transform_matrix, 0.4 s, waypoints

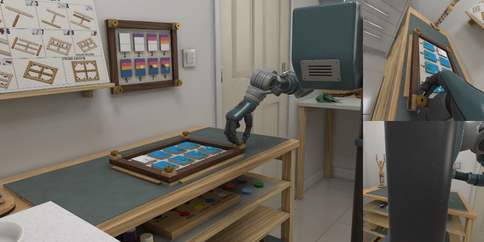R 311 73 66, 0 0 -100, 42 91 0, 17, tips 14 30 123, 25 62 125, 6 63 125, -10 43 56, -22 42 51. Base. Camera -330 1006 357, 69 -70 -19, -72 -69 -4
matrix: -0.909 0.418 0.001 0.311 0.418 0.909 0.001 0.073 0.000 0.001 -1.000 0.066; gripper: 0.017; thumb: 0.014 0.030 0.123; index: 0.025 0.062 0.125; middle: 0.006 0.063 0.125; ring: -0.010 0.043 0.056; little: -0.022 0.042 0.051
base: 0.000 0.000 0.000

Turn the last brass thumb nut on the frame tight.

matrix: -0.418 0.908 0.001 0.311 0.908 0.418 -0.006 0.074 -0.006 -0.001 -1.000 0.066; gripper: 0.002; thumb: 0.019 0.045 0.119; index: 0.023 0.053 0.122; middle: 0.006 0.056 0.122; ring: -0.011 0.044 0.055; little: -0.021 0.041 0.051
